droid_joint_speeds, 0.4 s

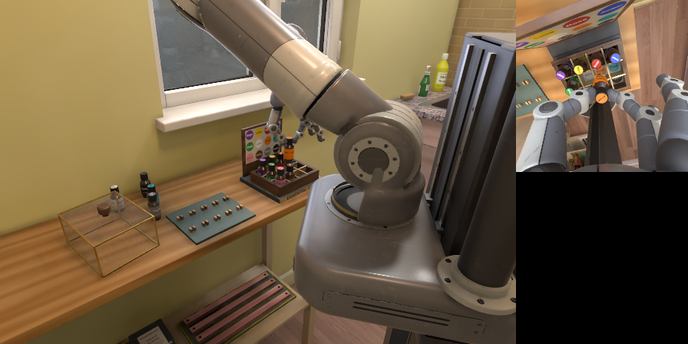R joints 10 55 -76 108 34 80 15, 276 -467 159, -4 -2 -100, -82 -58 5, 15, tips 0 -21 175, 30 95 176, 0 17 177, -30 95 176. Torso joints 817. Base. Camera 117 515 543, 23 -86 -45, -97 -25 -1

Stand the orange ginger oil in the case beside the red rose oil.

[0.04, 0.05, 0.06, 0.02, 0.10, -0.08, -0.03, 1.00, 0.000, 0.000, 0.000, 0.000, 0.000, 0.000, 0.000, 0.000, 0.000, 0.000, 0.000, 0.000, 0.000, 0.000, 0.000, 0.000]
